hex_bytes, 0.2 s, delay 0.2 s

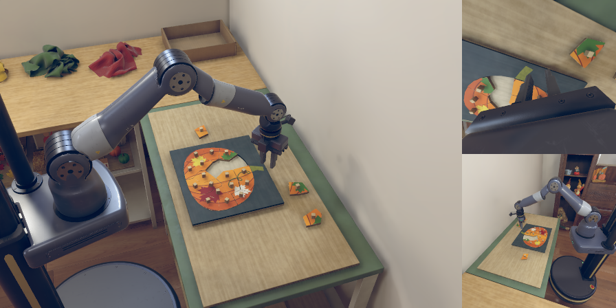R 119 1037 1098, 0 100 0, 81 0 -59, 27. Base. Camera 1915, 0 67 74, 100 0 0

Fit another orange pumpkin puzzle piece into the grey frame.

8829D482F7FC814A2CC17800800800
